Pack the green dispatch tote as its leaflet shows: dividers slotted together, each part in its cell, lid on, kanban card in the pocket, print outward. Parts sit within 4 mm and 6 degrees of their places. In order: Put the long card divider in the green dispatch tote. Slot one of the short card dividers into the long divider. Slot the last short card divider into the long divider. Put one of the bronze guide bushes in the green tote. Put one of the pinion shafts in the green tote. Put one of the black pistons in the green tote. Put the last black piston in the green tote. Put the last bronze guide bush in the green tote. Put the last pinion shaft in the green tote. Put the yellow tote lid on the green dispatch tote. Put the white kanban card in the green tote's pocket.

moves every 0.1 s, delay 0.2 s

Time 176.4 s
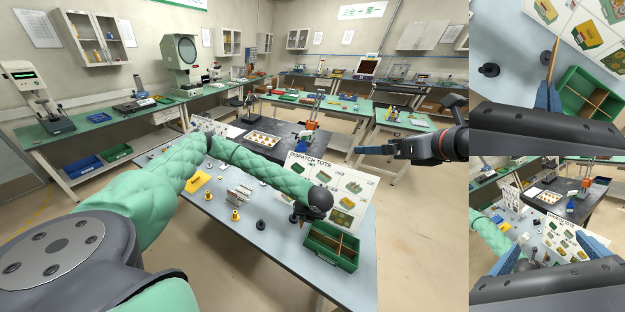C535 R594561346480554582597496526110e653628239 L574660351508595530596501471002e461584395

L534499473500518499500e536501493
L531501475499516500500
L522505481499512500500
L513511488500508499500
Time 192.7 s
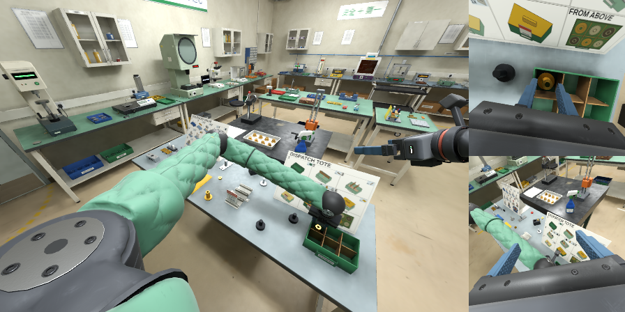C535 R594561346480554582597496526110e652628239 L592670356520595523577499436038e471584394

L467486548500497500500e457489506
L468489547501498500500e459491504
L468491548501498499500e460491502
L467495546501497500500
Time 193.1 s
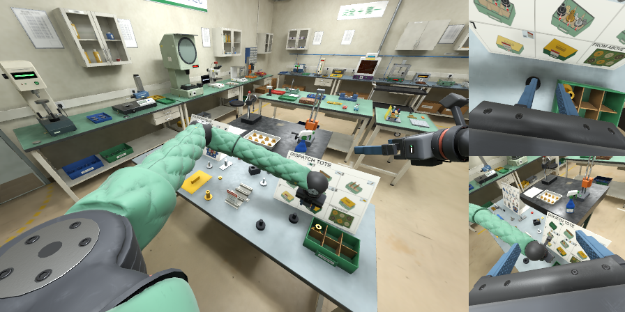C535 R594561346480554582597496526110e653628239 L581661373519595524579500439038e454575397

L467498547501497500500
L467502547501497500500
L467505547501497499500e470500497
L468507546e474498497
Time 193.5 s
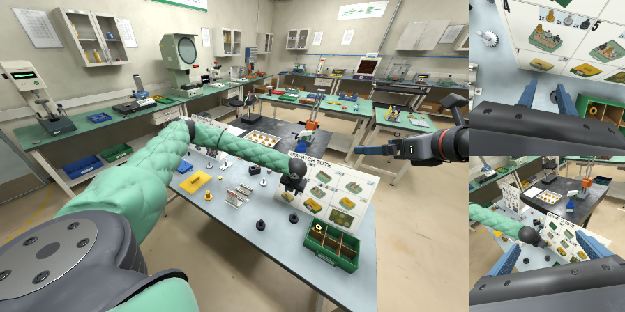C535 R594561346480554582597496526110e653628239 L567659393518595526581500442038e437572398

L469508545501498500500
L469510546501497500500
L470511543501497499500
L472511540501498499500e488504497
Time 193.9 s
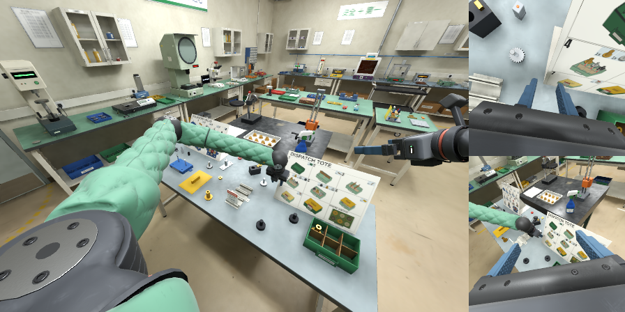C535 R594561346480554582597496526110e653628239 L552663416518594527583500445038e420572395

L478508532501498500500
L484505523
L493502510
hold
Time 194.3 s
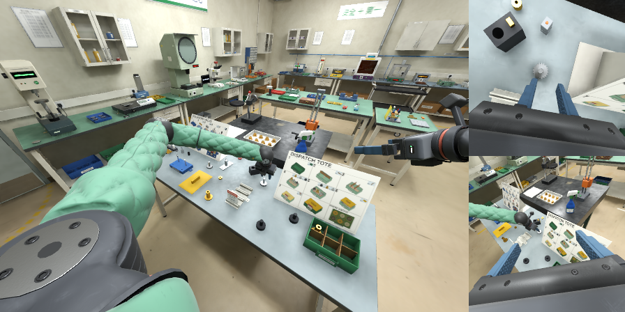C535 R595561346480554582597496526110e654628238 L542668431518594529585500448038e414572393

hold
L500498498
hold
hold
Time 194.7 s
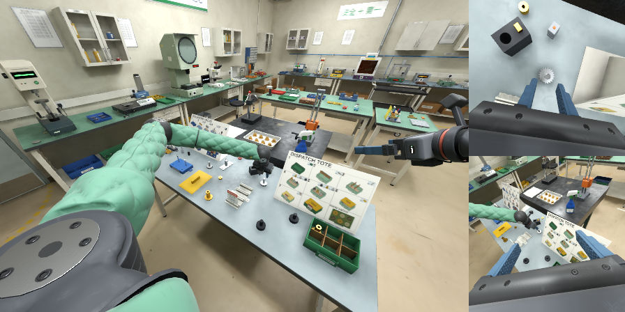C535 R595561346480554582597496526110e653628238 L540668433518594529585500448038e414573393

L501498498
L501498497
hold
hold
hold
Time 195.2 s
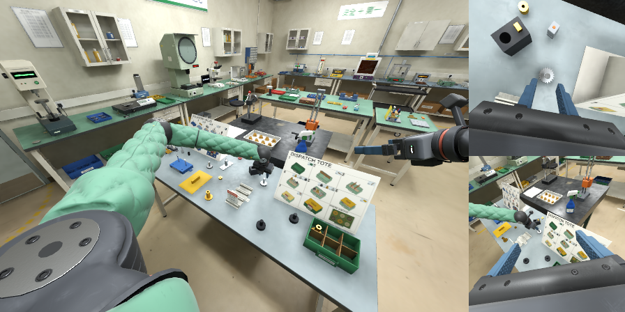C535 R595561346480554582597496526110e653628239 L541668433518594529585500448038e414573393

L503510503
L505521506
L506526507
L505522507
L503517504
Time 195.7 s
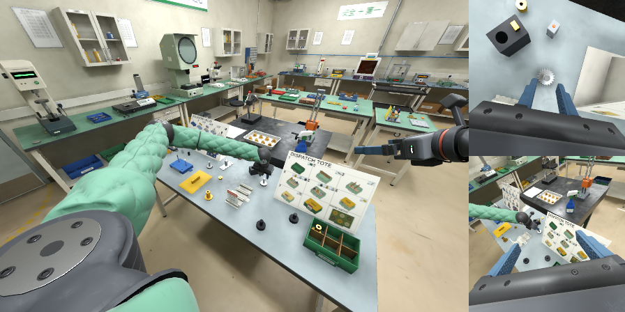C535 R595561346480554582597496526110e654628239 L542675435518594529585500448038e417576394

L502512502e515507502
L501505501
hold
hold
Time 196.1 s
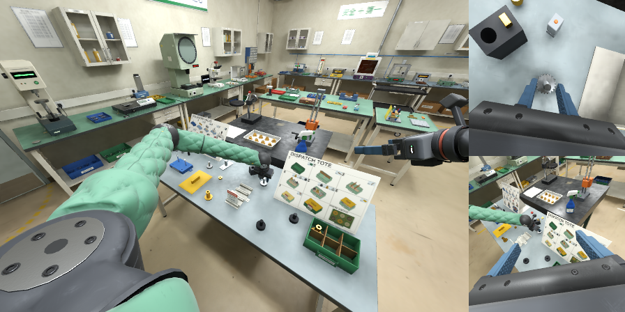C535 R594561346480554582597496526110e653628238 L543682437518594529585500448038e420579394

L500498499500500500462
hold
hold
hold
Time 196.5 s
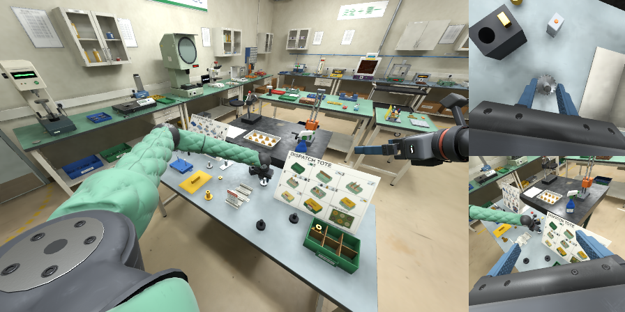C535 R594561346480554582597496526110e653628239 L543682437518594529585500448033e420579394

hold
hold
L500495498
L500482498
L501466497
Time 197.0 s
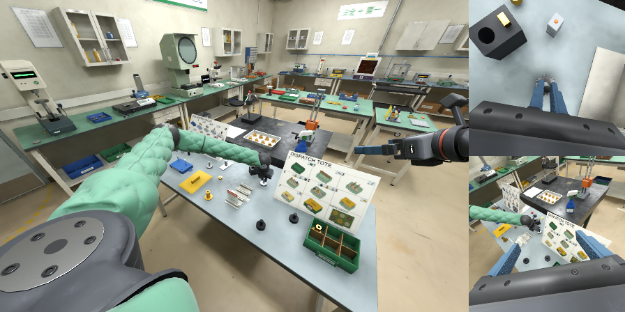C535 R594561346480554582597496526110e653628239 L543682437518594529585500448013e420579394

L502453492
L503450484e499481502
L505452473
L507459464
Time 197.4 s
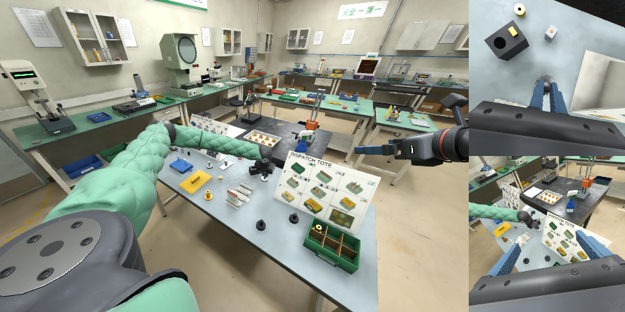C535 R594561346480554582597496526110e653628238 L544665434518594529585500448013e416572394

L510469456500501500500
L514477452
L520486449e521498505
L526491450500501500500e530501506
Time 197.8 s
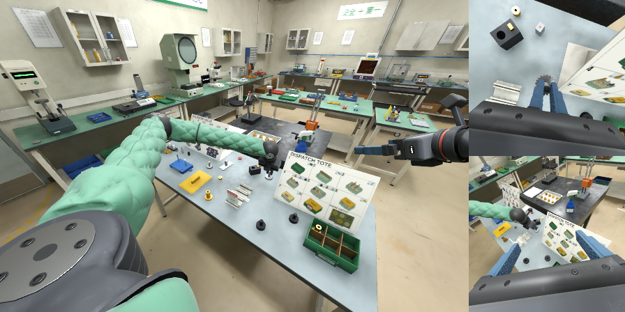C535 R595561346480554582597496526110e653628239 L548652418518594529585500447013e415567394

L530495451e536502507
L531498453
L533501454500501500500
L534501456
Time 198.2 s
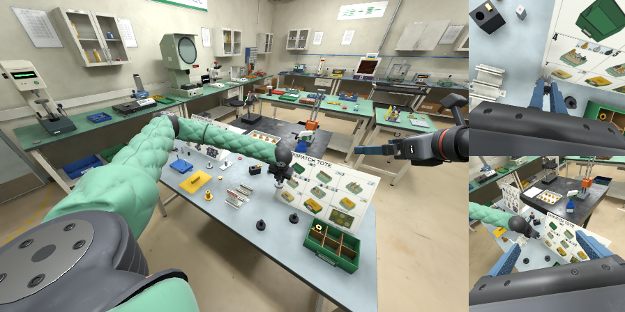C535 R595560346480554582597496526110e654627239 L559650398519594529584500446013e427566397

L535503457500501500500e549510502
L536504457e550507501
L536505458500501500500e553510498
L536507458e550513497
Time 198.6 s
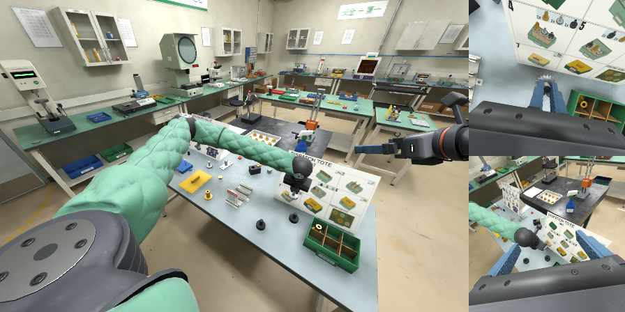C535 R594560346480554582597496526110e653628239 L572652383519594529584500445013e440570398

L536506460500501500500e552514494
L536506460500501500500e552513492
L536505460e551513490
L535506460500501499500e550513488
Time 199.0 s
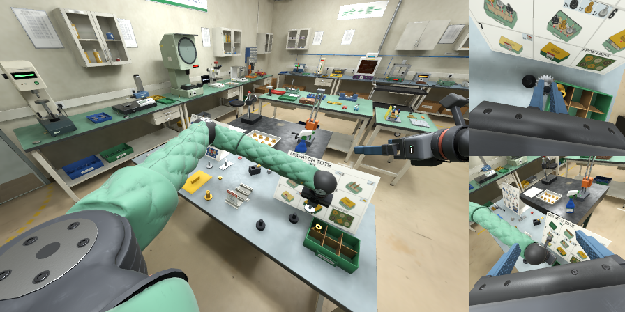C535 R594561346480554582597496526110e653628239 L587655366518594528583500444013e461574397

L534506461e547513487
L531506465500501499500e545513485
L522510474
L511512486
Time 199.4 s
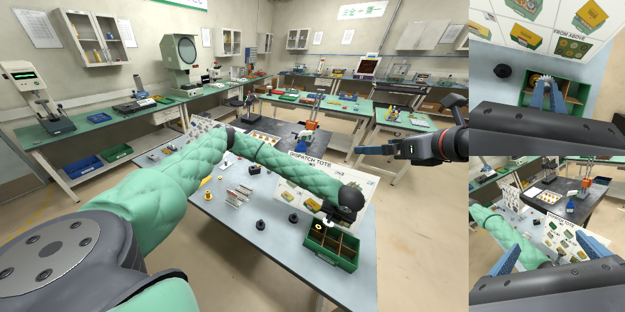C535 R594561346480554582597496526110e653628239 L602659350519594528582500443013e481578393

L502507495
L499501499
hold
hold
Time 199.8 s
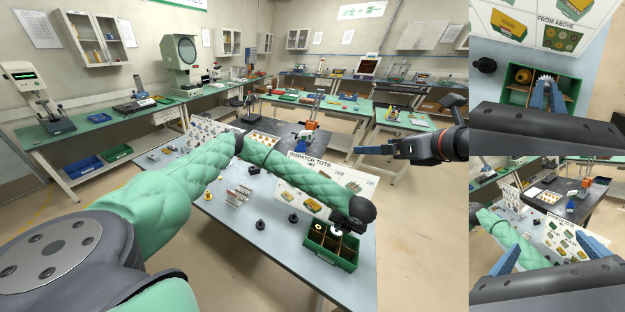C535 R594561346480554582597496526110e652628239 L607663345520594528582500443013e489582390

hold
hold
hold
L498498501
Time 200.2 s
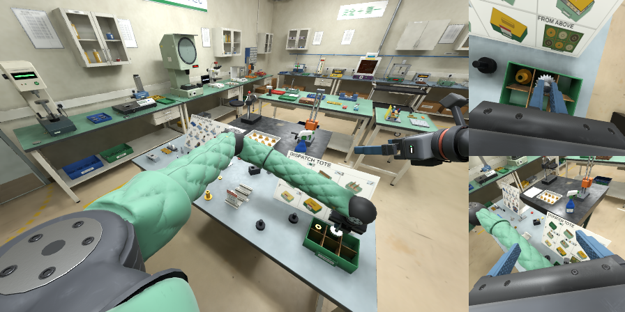C535 R594561346480554582597496526110e652628239 L607663345520594528582500443013e489582390

hold
hold
hold
hold
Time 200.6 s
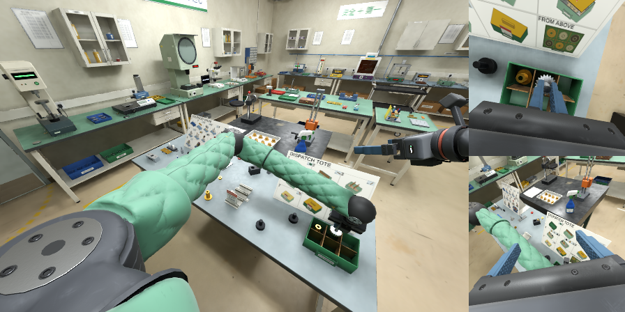C535 R594561346480554582597496526110e652628239 L607663345520594528582500443013e489582390

L498507499
L498517499
L498525500
L499527500e504516495
L499524500500500500500
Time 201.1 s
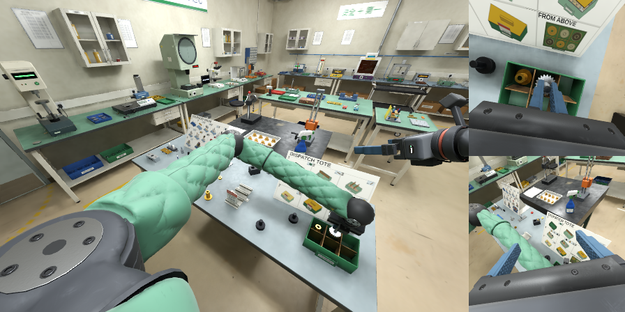C535 R594561346480554582597496526110e652628239 L607668345520594528582500443013e489586389

L498520499
L498515499
L499510500500500500510
L499505500500500500508
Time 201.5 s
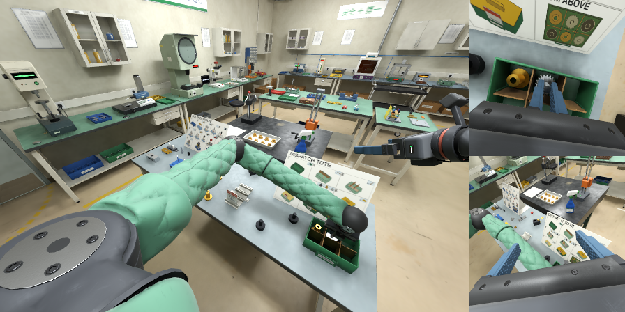C535 R594561346480554582597496526110e652628239 L607678345519594528582500443013e490590387

L498501499
hold
hold
hold
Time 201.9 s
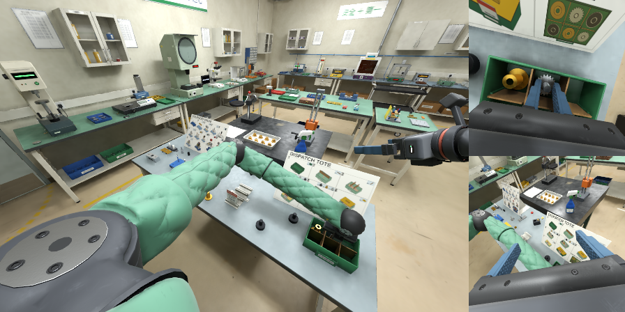C535 R594561346480554582597496526110e652628239 L607681345519594528582500443021e490592387

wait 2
L499483500
L497468501500501500521e498483505
L486463508500502500500
L473472516500504500500
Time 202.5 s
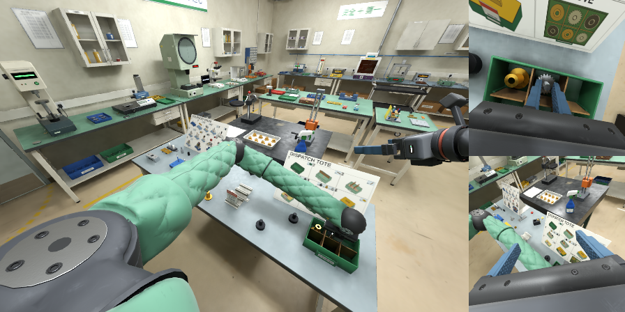C535 R594561346480554582597496526110e652628239 L607677345520594528582500443021e490591387

L462484523500505500500
L457493527500507500500e453488514
L454499529499507501500e450490512
L454499528499507501500e448491510
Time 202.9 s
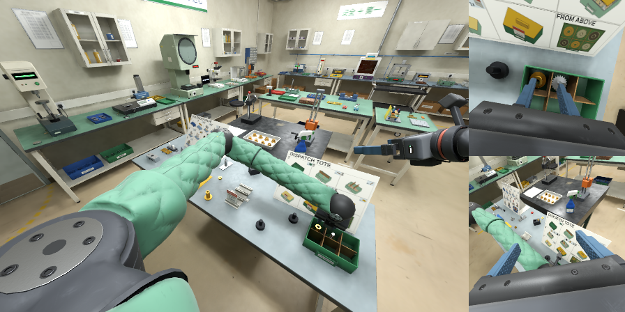C535 R594561346480554582597496526110e652628239 L593668354522594526577500437042e473582394

L456499526500507500500e449493507
L459499525500506500500e452492505
L469499519500505501500
L478499513500503501500
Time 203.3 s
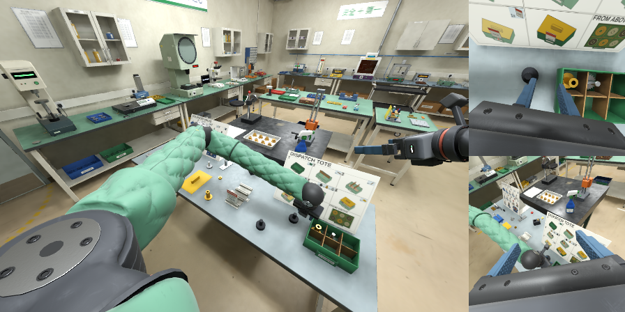C535 R594561346480554582597496526110e653628239 L577668364524594524571500430042e456578397

L489499506500502500500
hold
L499499499
hold
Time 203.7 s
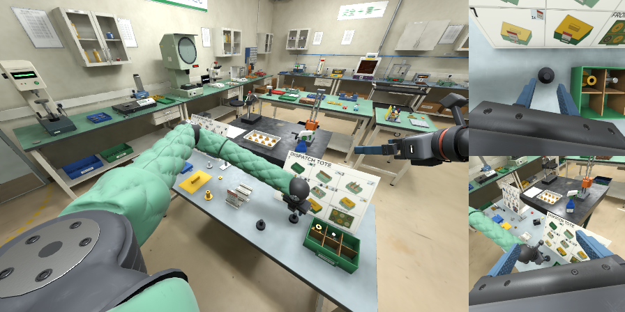C535 R594561346480554582597496526110e653628239 L569668369524594522568500427042e444576397

hold
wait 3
L501499499
hold
hold
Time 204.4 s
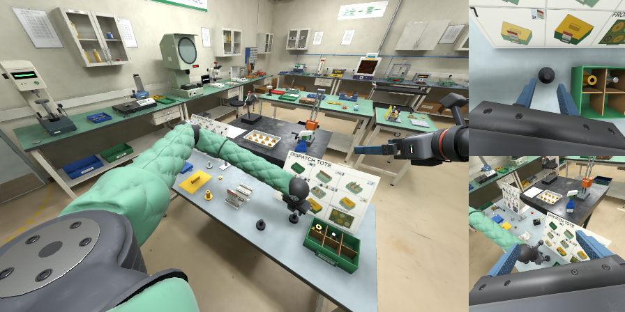C535 R594561346480554582597496526110e653628239 L569668369524594522568500427042e443576397

hold
L502510501
L505522504
L506527505e514516497
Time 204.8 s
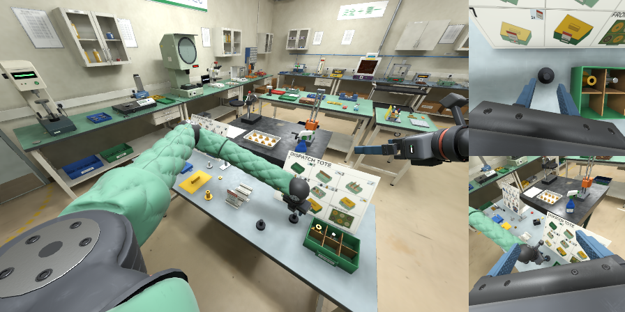C535 R594561346480554582597496526110e653628239 L570668369524594522568500427042e444576397

L506523505e513511498
L505518503500500500500e511511498
L502514502e508511498
L501506501
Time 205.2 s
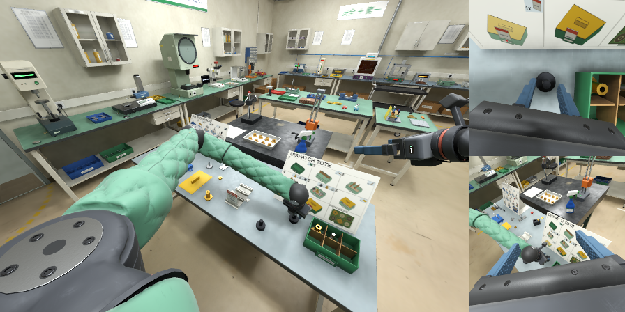C535 R594561346480554582597496526110e653628239 L572679371524594522568500427042e447581397

hold
hold
L499499499500500500460
L499499499500500500460
L499499499500500500460
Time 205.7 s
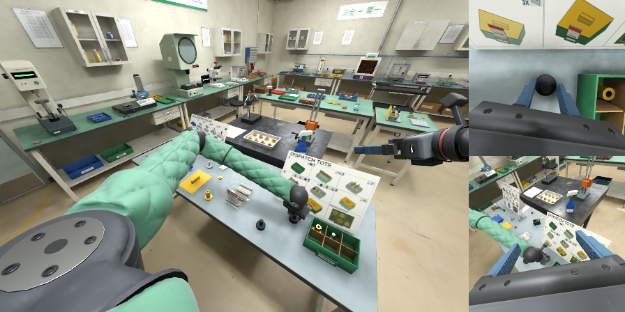C535 R594561346480554582597496526110e653628239 L573682372524595522568500427042e448583396

L500498499500500500463
hold
hold
L499496499
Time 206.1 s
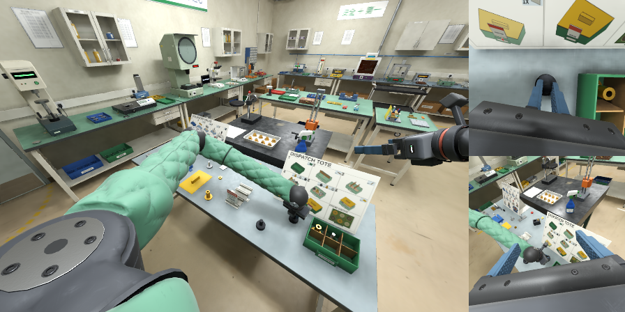C535 R594561346480554582597496526110e653628239 L573682371524595522568500427017e448583396

L499483499
L501468498
L506457494500499500500e507480503
L513455488e517481502
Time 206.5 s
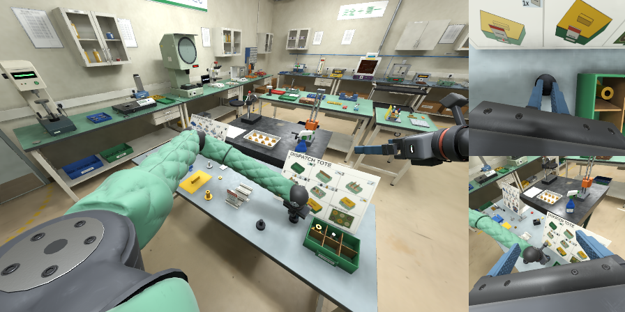C535 R594561346480554582597496526110e653628239 L573678371524595522568500427017e447580397

L525461480500498500500e532486500
L533475473500498500500e542494498
L539486469500497500500
L541493467500497500500
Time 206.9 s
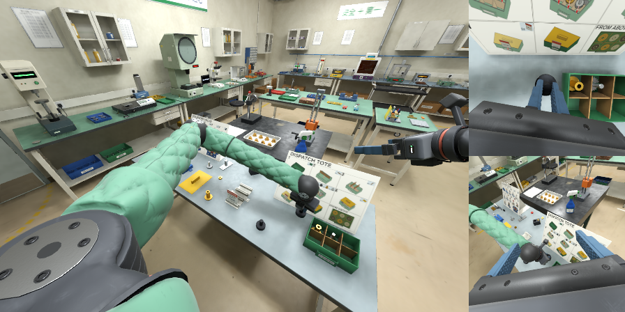C535 R594561346480554582597496526110e653628239 L579663367524595522570500428017e453574398

L541498466500497500500e555510489
L541498466501497500500e555508487
L540498466501497500500e555509484
L540498467500497499500e552510482
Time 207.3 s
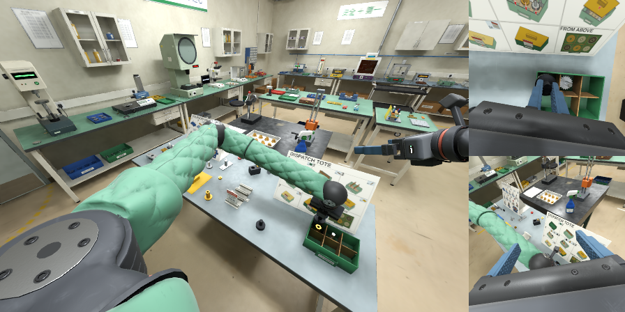C535 R594561346480554582597496526110e653628239 L597660353522595523573500432017e479576393

L538499469500497499500e546511482
L535500472500498499500e543511481
L523505480e531510485
L512508488500499500500
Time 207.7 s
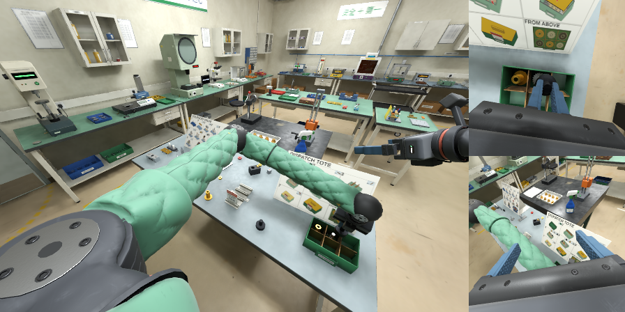C535 R594561346480554582597496526110e652628239 L614660340521595525576500435017e498579387

L503506495
L500502499
hold
hold
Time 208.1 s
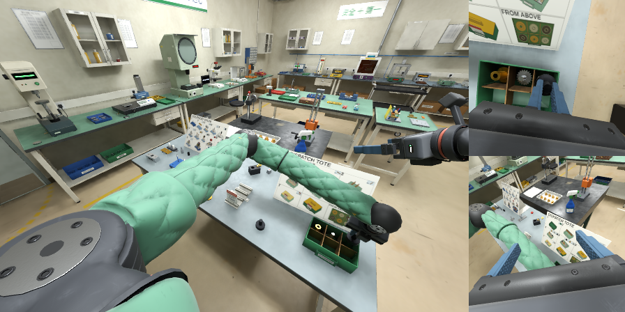C535 R594561346480554582597496526110e652628240 L619663335521595525577500436017e503581384

L499498499
hold
hold
hold
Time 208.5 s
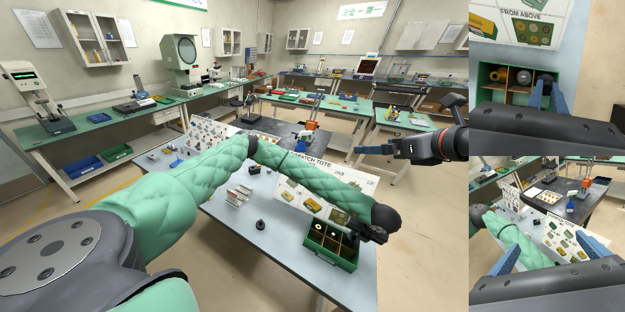C535 R594561346480554582597496526110e652628240 L620663335521595525577500436017e503581384

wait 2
L498498500
L497498500
hold
L498498500
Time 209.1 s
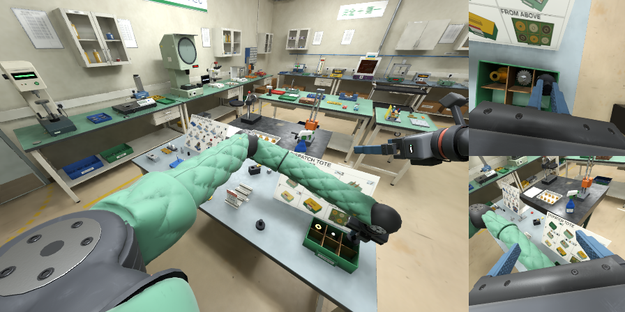C535 R594561346480554582597496526110e652628240 L619663335521595525577500436017e503581384

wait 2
L498507500
L498517500
L498525499501500499500
L499527499
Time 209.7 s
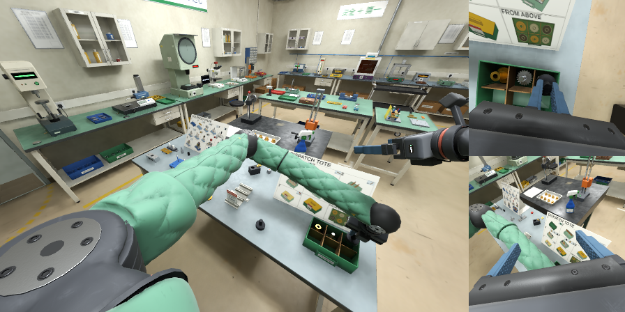C535 R594561346480554582597496526110e652628240 L619666336520595525577500436017e502583384

L499524499
L499519500e504511495
L498515499
L499511499500500500510
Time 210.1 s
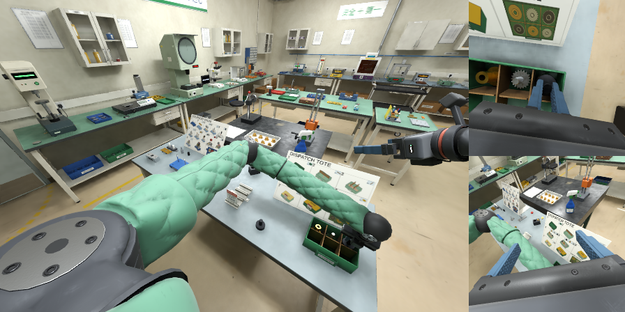C535 R594561346480554582597496526110e652628240 L619677336521594526577500436017e503589382

L499506499500500500508
L499500500
hold
hold
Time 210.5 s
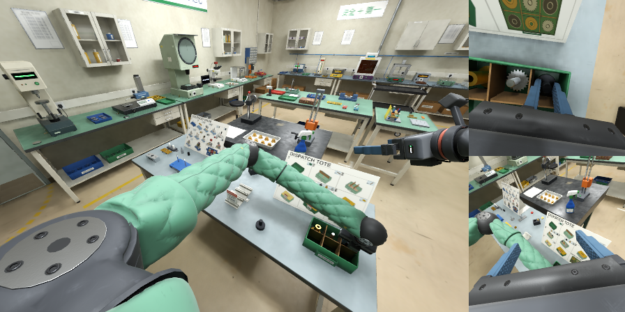C535 R594561346480554582597496526110e652628240 L619681336521594526577500436027e503591382

hold
hold
hold
L499481500
L496465500500500500517
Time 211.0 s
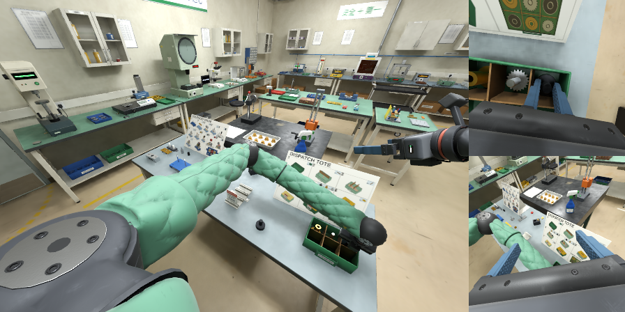C535 R594561346480554582597496526110e652628240 L619681336521594526577500436025e503591382

L481462504
L463474508e471486516
L451485513499500500500e459489519
L445494514e454496517
